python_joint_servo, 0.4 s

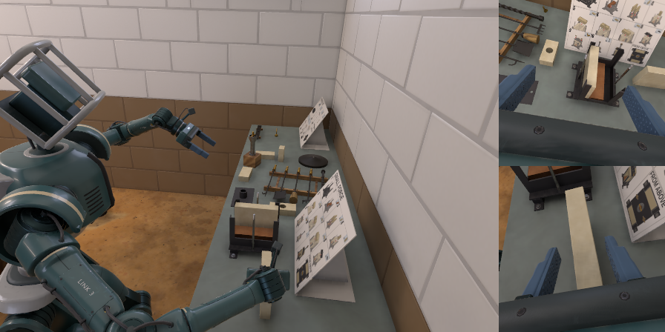R joints 57 47 -58 72 -67 62 -67, 582 -210 138, 23 74 -63, 96 -29 0, 56. L joints 41 74 -21 130 -112 63 29, 483 269 346, 78 -30 -54, -36 -93 0, 110. Torso joints 359. Base. Camera 347 -861 826, 23 87 -44, 97 -24 2
right.servo_j([0.996, 0.819, -1.016, 1.252, -1.172, 1.081, -1.161])
right.gripper.move(0.056)
left.servo_j([0.716, 1.283, -0.364, 2.261, -1.961, 1.103, 0.500])
left.gripper.move(0.110)
torso.move(0.359)
base.move(0.000, 0.000, 0.000)

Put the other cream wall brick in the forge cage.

right.servo_j([0.972, 0.758, -1.032, 1.204, -1.194, 1.037, -1.187])
